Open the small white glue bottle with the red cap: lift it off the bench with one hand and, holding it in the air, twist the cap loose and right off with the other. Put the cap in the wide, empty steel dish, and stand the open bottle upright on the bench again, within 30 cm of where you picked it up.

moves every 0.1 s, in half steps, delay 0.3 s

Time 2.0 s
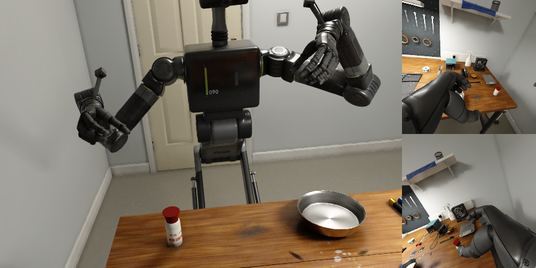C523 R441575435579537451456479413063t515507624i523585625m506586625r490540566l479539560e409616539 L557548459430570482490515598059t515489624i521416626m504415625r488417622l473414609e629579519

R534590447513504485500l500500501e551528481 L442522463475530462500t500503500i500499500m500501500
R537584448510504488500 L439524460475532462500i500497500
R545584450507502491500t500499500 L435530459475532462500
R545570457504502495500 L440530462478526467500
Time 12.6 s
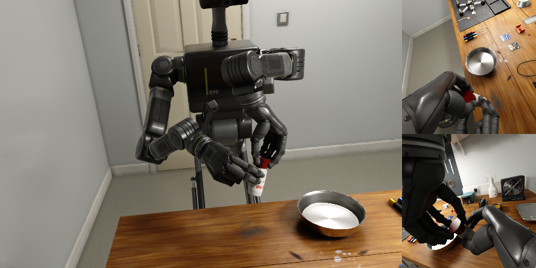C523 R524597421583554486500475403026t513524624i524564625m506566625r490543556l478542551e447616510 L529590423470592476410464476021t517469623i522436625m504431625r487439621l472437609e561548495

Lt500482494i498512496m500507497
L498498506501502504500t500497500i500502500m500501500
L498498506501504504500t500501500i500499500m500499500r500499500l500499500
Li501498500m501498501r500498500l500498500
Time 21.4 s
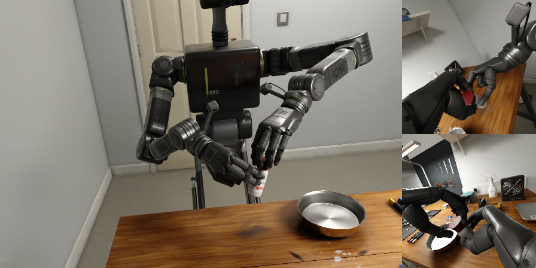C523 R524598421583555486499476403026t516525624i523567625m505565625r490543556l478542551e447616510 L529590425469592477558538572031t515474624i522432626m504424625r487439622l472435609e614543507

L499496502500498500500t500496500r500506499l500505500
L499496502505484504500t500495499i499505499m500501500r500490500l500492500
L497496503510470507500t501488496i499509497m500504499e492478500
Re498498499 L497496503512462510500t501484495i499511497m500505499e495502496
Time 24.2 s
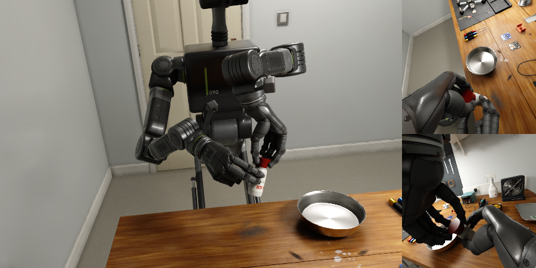C523 R524598421583554486500475403026t512524624i524564625m506566625r490543556l478542551e447616510 L529589424469592476411463474023t516468624i522434625m504427625r487435622l472433609e561545495

L503496505498504499500t500498500i500502500m500501500
Lt500501500i500499500m500499500r500499500l500499500
R500496500t511536486i498486495 L503496503t500501500i500498500m500498500r500498500l500498500
Lt499501500i500498500m500497500r500497500l500497500
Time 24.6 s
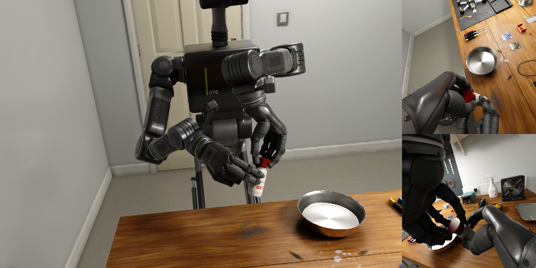C523 R524598421583554486500475403026t513524624i524564625m506566625r490543556l478542551e447616510 L529589424469592476411463475024t516469624i522433626m504427625r487435622l472433609e561545495

L501498502500504500500t499501500i500498500m500497500r500497500l500497500
L501498502497510497500t498509499i499493499m500493500r500491500l500491500
L501498502490530493500t498514499i499489499m500491500r500489500l500489500
Rt502536485i498483494m499487494 L504496501481554486500t498513500i498491500m500494501l500490500
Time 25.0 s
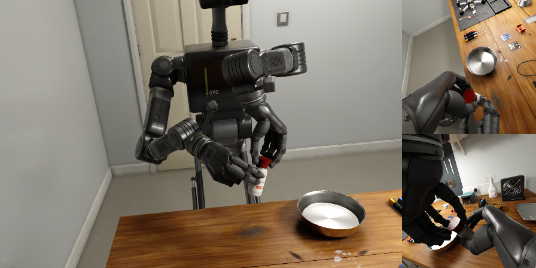C523 R524598421583555486500475403026t517524624i524565625m506565625r490543556l478542551e447616510 L529589424469592476410463475030t517473625i523430626m504425625r487432622l472430609e562544495

L504496501472580480500t499507500i499496500m500499500
Rt500535486i498482494 L503498503467596476500m500503500
L501498504463604475500i500501500m500504500
L500498506463606475500
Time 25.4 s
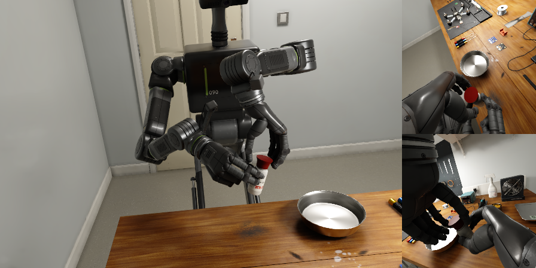C523 R524598421583554486499476403026t521525624i524567625m506564625r490543556l478542551e447616510 L529589424469592477405471511052t515486624i521420625m504417625r487421622l472419610e573542495

Rt500534486 L498498506464608473500
L498498506464608473500
L501498504462606473500
Rt499534486 L503498505463606475500t500497501i500503500m500503500r500504500l501502500
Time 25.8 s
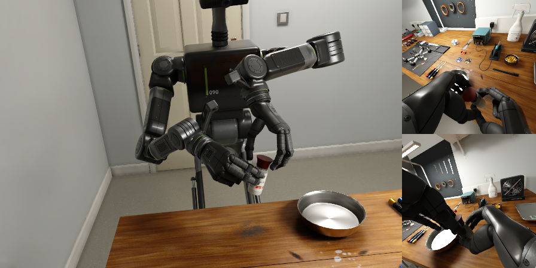C523 R524598421583554486499476403026t520525624i524567625m505565625r490543556l478542551e447616510 L529589424469592477437498578050t515486624i521421625m504421625r487421622l472418610e594540499

L503498505467596476500t500495501i500505500m500505500r500505500l501504500
L501500504471588479500i500505500r500505500e542498522
L499500504474574482500t500495500i500505500m500505500r500506500l500503500
L500496500479560488500t500495500i500505500m499500500r500506500l500503500
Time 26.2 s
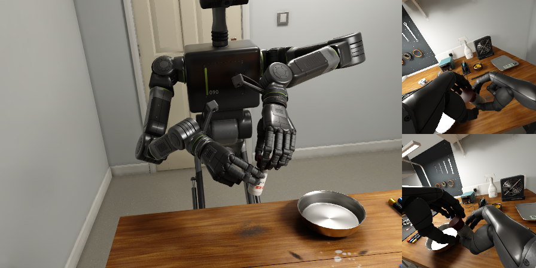C523 R524598421583555486499476403026t517525624i524567625m505566625r490543556l478542551e447616510 L529589425469592477506526596045t515483625i521423625m504424625r487424622l473420610e610543505

L500496500484548489500t500495500i500505500m500499500r500506500l500503500
L500496500486538490500t500495500i500505500r500506500l500504500
L500496500491522495500t500495500i500505500r500506500
L499498502496508499500t500495500i500505500r500506500l500504500
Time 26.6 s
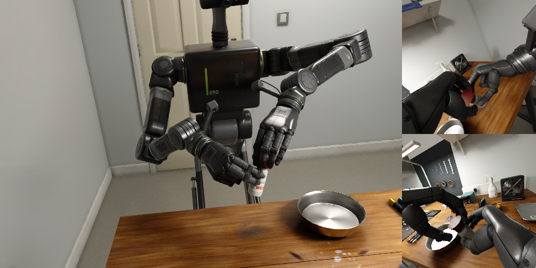C523 R524598421583554486499476403026t515526624i524567625m505566625r490543556l478542551e447616510 L529590425469592477549536579035t515478625i521429625m504426625r487431622l473424610e614541507

Lt500495500i500503500r500506500l500504500
Lt500495500i500500499r500506500l500504500
Lt500495499i500504499m500502500r500497500l500504500
Lt501491497i500507498m500503499
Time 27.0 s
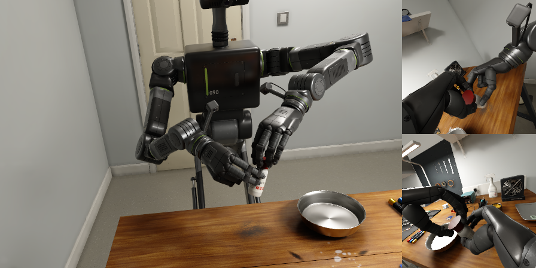C523 R524598421583555486499476403026t515526624i524567625m505566625r490543556l478542551e447616510 L529589425468592477557538572029t515473625i521433626m504425625r487438622l473429610e614544507

Lt501487496i499511498m500504499
L499498502502494501500t501487496
L499498502507480504500t501487496i499511497m500503499l500501500e490482499
Re500498500 L499498504512466508500t501486496i500511497r500501500l500502500e492486500
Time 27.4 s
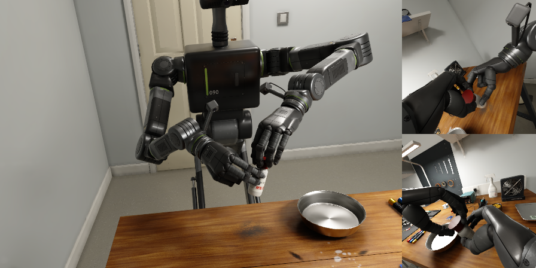C523 R524598421583555486499476403026t516526624i524567625m505566625r490543556l478542551e447616510 L529589425468592477557538572025t515470624i521433625m504427625r487436622l473432610e614544507

L499498504516456511500e495506496
L499498502520438516500m500503500e491528487
L500496500528418520500t502486496i499511497
L498496499533404524500
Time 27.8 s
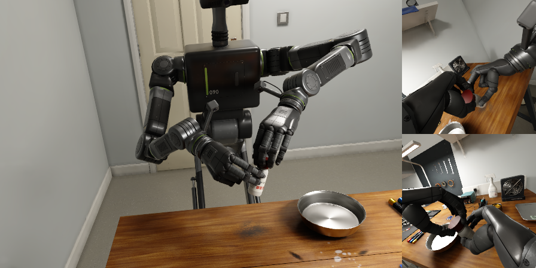C523 R525598421583555486499476403026t516526624i524567625m505566625r490543556l478542551e447615510 L529590425469592477540535585023t514469624i522434625m504428624r487436622l472434610e613542507

L498492499534396526500t503484495i499513497m500505499
L500496500536392527500t503483494i499513496
L502496501537392525500i499514496m500506498r500501500
L502496501539392525500
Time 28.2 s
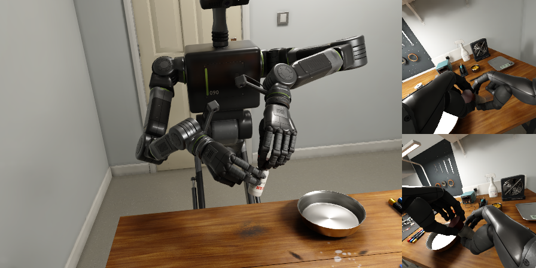C523 R525598421583555486499476403026t515525624i524567625m506566625r490543556l478542551e447616510 L529589424468592476467512594023t515468624i522434626m504428625r487436622l472434610e605544502

L501498502539392525500i498514496
L503498503538392527500e393500482
L503498503537394525500
L503496505533406524500
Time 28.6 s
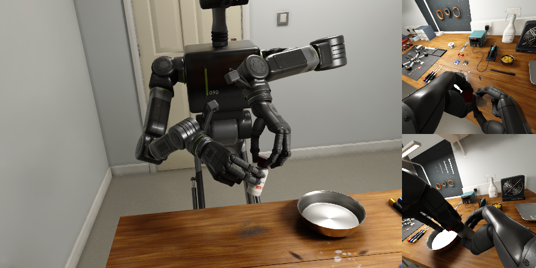C523 R525598421583555486500476403026t514525624i524566625m506566625r490543556l478542551e447616510 L529589424468592476417485553022t516468624i522434626m504428625r487437622l472434610e586543496

L502500507528422520500
L505496504517450513500
L505492504
L505492504
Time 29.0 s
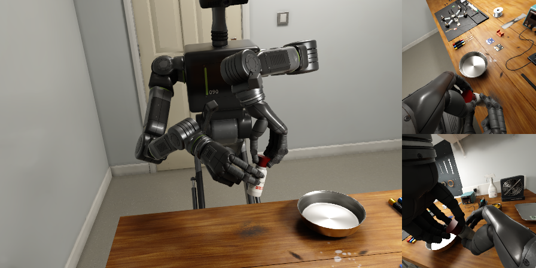C523 R524598421583555486499476403026t513525624i524565625m506566625r490543556l478542551e447615510 L529589424468592476408464486022t515468624i521435626m504429625r487437622l472434610e567544495

L503494503500500500500
Rt506535487
hold
L501498502
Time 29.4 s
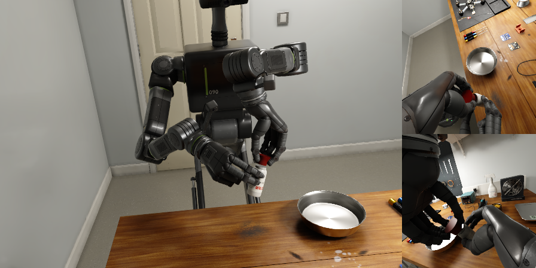C523 R524598421583554486499476403026t513525624i524565625m506566625r490543556l478542551e447615510 L529588424468592477410463476022t515468624i521435626m504429625r487437622l472434610e563544495

L508492502498502499500
L529476502499508498500
R496496501 L551466498499516496500
R480496496501504496500t506535486m500485494 L568476488499534489500t501483495
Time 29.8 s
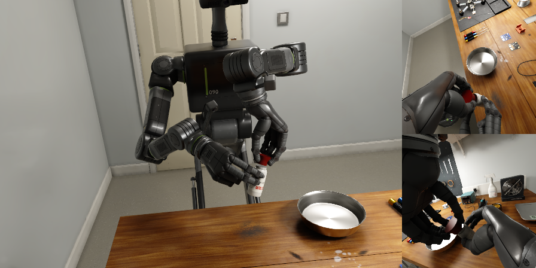C523 R524598421583554486499476403026t514525624i524566625m506566625r490543556l478542551e447615510 L529588424468592477410463476022t515468624i521435626m504429625r487437622l472434610e563544495

R460496489504510493500 L571496478498552485500
R440498483505516489500 L567510475497560481500
R435496482506518487500 L557518476497560481500
R430498482506520485500e487516517 L550526479497560481500
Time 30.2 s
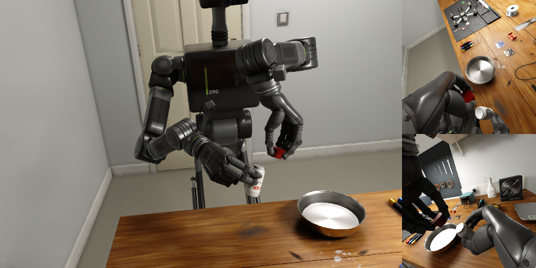C523 R519597419584552483494478403026t514525624i524566625m506566625r490543556l478542551e445616511 L543584421471594484404471502022t514469624i521435626m504429625r487437622l472434610e573541495

R434498483507522483500 L545530480499560481500
R438502483509522484500 L541534480499562481500
R438500483509522484500 L538538482497562482500
R440502483507522483500 L533544485497560482500
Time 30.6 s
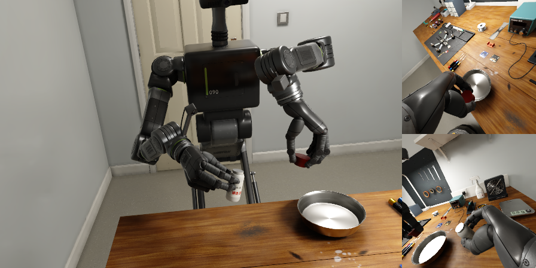C523 R507597415586545475480483403026t515525624i524566625m506566625r490543556l478542551e442619514 L552589417478597493409482537022t514469624i521435626m504429625r487437622l472434610e584543496

R438504485507522483500t507535486 L531550486497560482500
R436506482507522483500e503512513 L527556487497560481500
R433510481509522484500e503510511 L524566490499556483500
R431518480508520486500e501508511 L517578492497546487500
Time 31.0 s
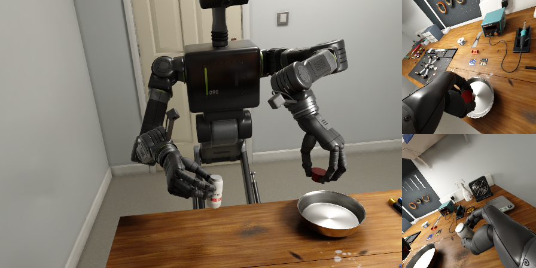C523 R494598411586537464464491407026t515525624i524566625m506566625r490543556l478542551e440621518 L559598413489599499432493573022t514469624i521435626m504429625r487437622l472434610e594547497

R431526480506518487500 L512584495498534491500
R437536480502512492500 L504572499499518496500
R446548485 L504548501499506498500t502489497i500508498m500503499
R463554490 L502520501t500497500i500502500m500501500
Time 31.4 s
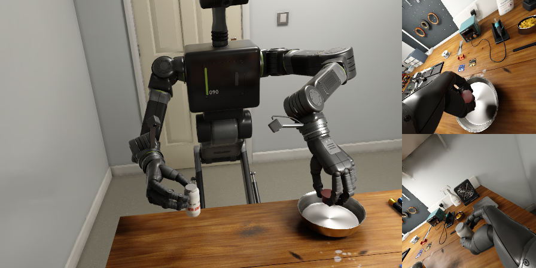C523 R480601406583530454451500413026t517525624i524566625m506565625r490543556l478542551e440623520 L563614411499600500459499591022t514469624i521435626m504429625r487437622l472434610e600554498

R480552496 L499504502t500501500i500499500m500499500r500499500l500499500
R494542500t503535486 Lt500501500i500498500m500498500r500498500l500498500
R499526502t502524493i498489497m499491497 Lt500502500i500497500m500498500r500497500l500497500
Rt500506499i500497499m500498499 Lt500502500i500497500m500497500r500497500l500497500
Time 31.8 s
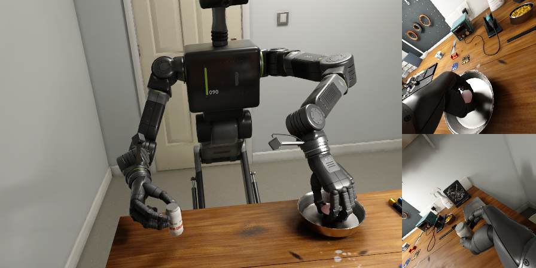C523 R472612403583529452449502414026t517525624i524566625m506565625r490543556l478542551e436623522 L564620411500600500461500592023t514470624i521435626m504428625r487437622l472434610e600557498

R502500501t500499500i500501500m500501500 Lt500509500i500492500m500493500r500491500l500491500
Rt500499500i500501500m500501500 Lt501514500i500486499m500489500r500486500l500487500
Rt501499500i500502500m500502500 Li500489500m500492501r500489500
R501496502502500499500t501499500i500502500m500502500 L501498502i500494500m500497501r500493499l500493499
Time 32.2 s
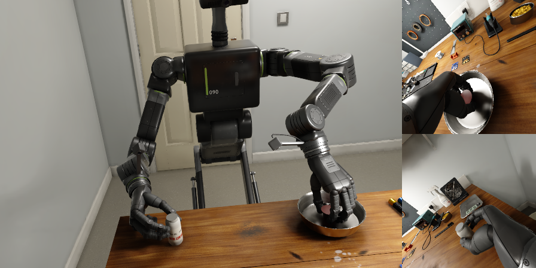C523 R472616403583529452449501414029t517523624i524567625m506567625r490543556l478542551e435624523 L564621411500600500461500592031t514473624i521431626m504424625r487432622l472430610e600557498

Rt500495500i500507500m500507500r500499502l500499501 L501498502500502500500t500503500m500502500
R499496502500500500500t499490500i500511500m500512500r500498506l500500503 Li500501500m500504500
Rt498490500i500512500m500512500r500499504l500499504 Lt500501500
Rr500498504l501498506
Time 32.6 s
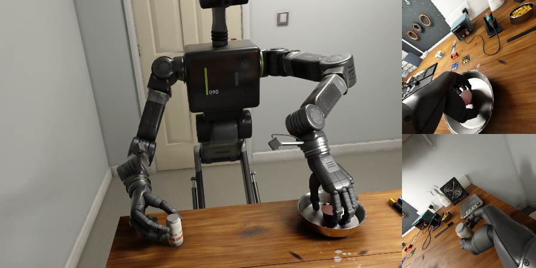C523 R472616403583529452449503414035t517521624i524571625m506570625r490542556l478542551e435623523 L564621411500600500462500592051t515485624i521420626m504417626r487421621l472418609e600557498

R501498502m500504500r500499505
Rt499500500l500499502
Rr500501503l500500502
R501498502r500500502
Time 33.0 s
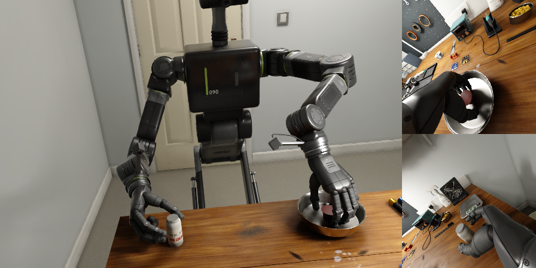C523 R472616403583529452449502414056t515511624i524582625m506582625r490540562l478540557e435623523 L564621411500600500462500593050t515486624i521421626m504420625r487420621l472418609e600557498

hold
R501498502r500500501
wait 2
R486494513 L501470504
R469490522e481506515 L502442509498500501500
R447478533 L501416519485500502500
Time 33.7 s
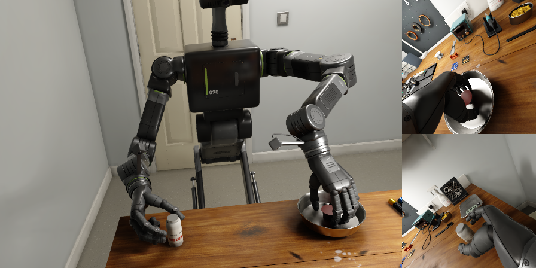C523 R472616403583529452449502414056t515511624i524582625m506582625r490540566l478540559e435623523 L564621411500600500462500593050t515486624i521421626m504420625r487420621l472418609e600557498

R439468539 L501416532475500501500
R434452542 L503420540465500500500
R441444539 L504436545460500501500
R448434531 L505446549460500503500
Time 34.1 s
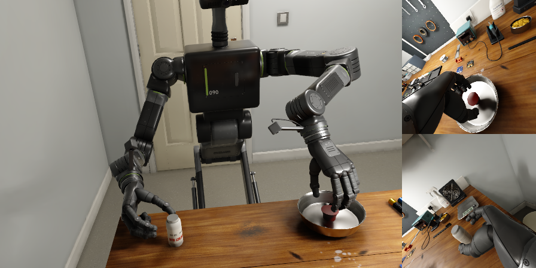C523 R463612409583529452449502414056t515511624i524582625m506582625r490540566l478540559e429624528 L564607414499600491462508592050t515486624i521421626m504420626r487420621l472418609e607550502

R457432525e468480503 L504452551462500504500
R470440518 L502458551466500503500
R482452514 L502466546474500503500
R492472508 L502480530487500503500
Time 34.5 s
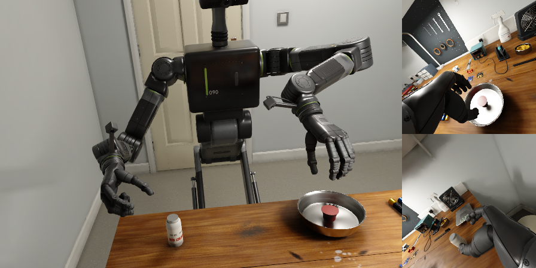C523 R452601415583529452449502414056t515511624i524582625m506582625r490540566l478540559e420621531 L565595422498593464462533586050t515486624i521421626m504420625r487420621l472418609e619546509

L501492513496500501500
hold
hold
hold
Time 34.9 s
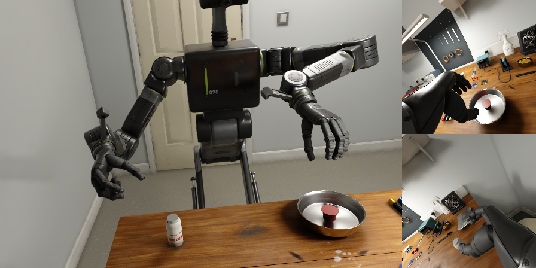C523 R449594417583529452449502414056t515511624i524582625m506582625r490540566l478540559e417618530 L565591428497588452461543581050t515486624i521421626m504420625r487420621l472418609e623546513

L501496502
hold
hold
hold
hold
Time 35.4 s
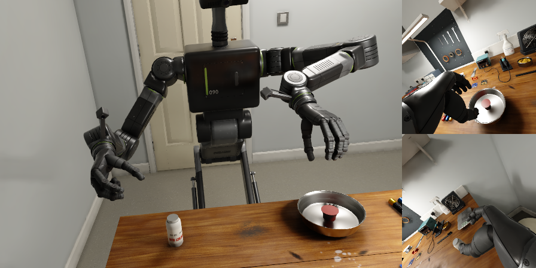C523 R449595417583529452449502414056t515511624i524582625m506582625r490540566l478540559e417619530 L565591428497588453461543582050t515486624i521421626m504420626r487420621l472418609e623546513

hold
hold
hold
hold
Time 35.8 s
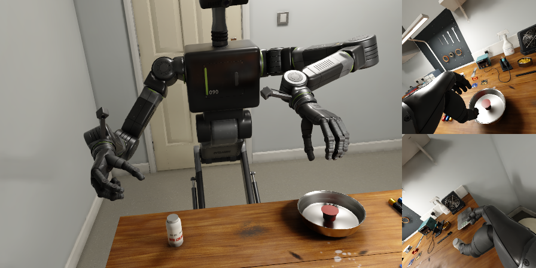C523 R449595417583529452449502414056t515511624i524582625m506582625r490540566l478540559e417619530 L565591428497588453461543582050t515486624i521421626m504420626r487420621l472418609e623546513

hold
hold
hold
hold
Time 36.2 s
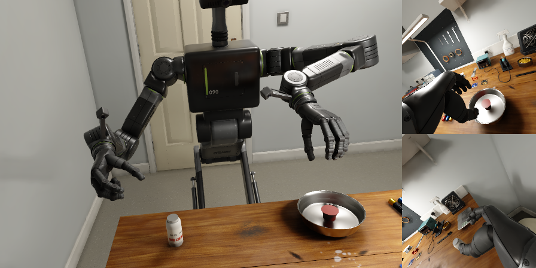C523 R449595417583529452449502414056t515511624i524582625m506582625r490540566l478540559e417619530 L565591428497588453461543582050t515486624i521421626m504420625r487420621l472418609e623546513

done
